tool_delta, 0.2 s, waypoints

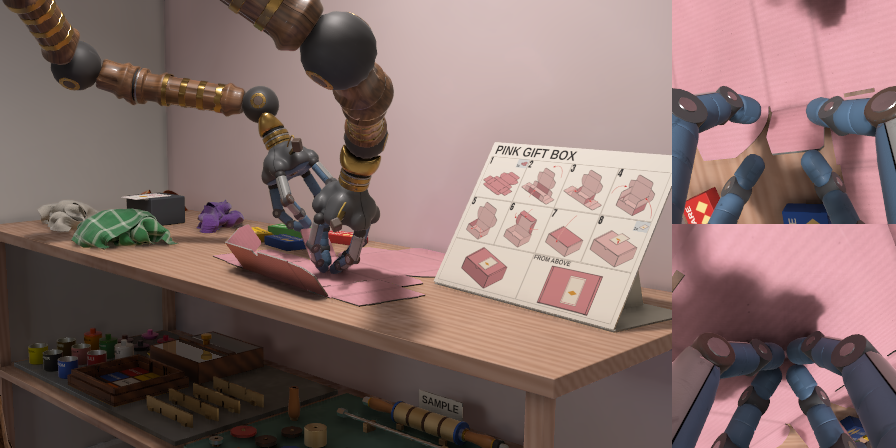R -7 352 1796, -22 92 33, -51 -40 76, 10, tips 0 -13 176, 17 0 179, 0 17 179, -16 0 179. L -46 288 1975, 43 87 -24, -44 -4 -90, 60, tips 0 39 178, 40 0 179, 0 -40 179, -32 3 176. Base. Camera 373, 0 15 99, 100 0 0

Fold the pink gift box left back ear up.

R502495517499500500534t500466513i501496501m500500501r500500500 L517509504504495502499t500500500i500500499m500501500r499502502 B500500500
